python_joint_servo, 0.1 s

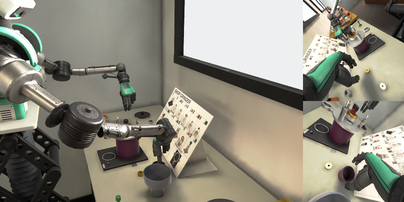R joints 50 42 -70 67 102 -51 -69, 504 -190 71, 0 0 -100, 26 96 0, 71, tips 15 4 125, 24 90 125, 6 90 125, -10 40 66, -22 39 59. L joints 40 41 -38 78 88 -81 -73, 483 210 166, 0 -1 -100, 0 100 -1, 30, tips 15 -24 124, 24 -69 125, 6 -69 125, -10 -40 66, -21 -39 59. Torso joints 370. Base. Camera 172 -972 651, 34 87 -35, 93 -37 -2
right.servo_j([0.879, 0.733, -1.226, 1.174, 1.786, -0.892, -1.206])
right.gripper.move(0.071)
right.move_thumb(0.015, 0.004, 0.125)
right.move_index(0.024, 0.090, 0.125)
right.move_middle(0.006, 0.090, 0.125)
right.move_ring(-0.010, 0.040, 0.066)
right.move_little(-0.022, 0.039, 0.059)
left.servo_j([0.695, 0.714, -0.670, 1.358, 1.530, -1.409, -1.280])
left.gripper.move(0.030)
left.move_thumb(0.015, -0.024, 0.124)
left.move_index(0.024, -0.069, 0.125)
left.move_middle(0.006, -0.069, 0.125)
left.move_ring(-0.010, -0.040, 0.066)
left.move_little(-0.021, -0.039, 0.059)
torso.move(0.370)
base.move(0.000, 0.000, 0.000)

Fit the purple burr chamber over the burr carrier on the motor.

right.servo_j([0.871, 0.696, -1.248, 1.099, 1.820, -0.868, -1.266])
right.move_thumb(0.015, 0.004, 0.124)
left.move_index(0.024, -0.070, 0.125)
left.move_middle(0.007, -0.069, 0.125)
left.move_ring(-0.010, -0.040, 0.065)
